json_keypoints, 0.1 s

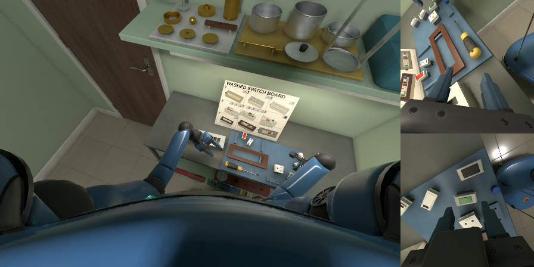R 298 -498 923, 1 0 -100, -82 57 0, 52. L 416 -77 949, -22 -70 -68, -46 69 -56, 52. Base. Camera 94 1 1752, 47 1 -88, 2 -100 0
{"right": {"points": [297.6, -499.0, 1043.2, 327.7, -519.2, 923.3, 268.7, -477.7, 923.2]}, "left": {"points": [442.7, 7.0, 1029.6, 399.5, -52.5, 928.1, 432.6, -102.1, 968.9]}, "base": [0.0, 0.0, 0.000]}

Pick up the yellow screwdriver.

{"right": {"points": [296.1, -503.3, 1033.9, 325.3, -524.0, 913.8, 265.9, -483.0, 914.0]}, "left": {"points": [419.9, -8.5, 1014.7, 361.6, -87.0, 936.3, 418.6, -122.5, 962.9]}, "base": [0.1, 0.1, 0.000]}
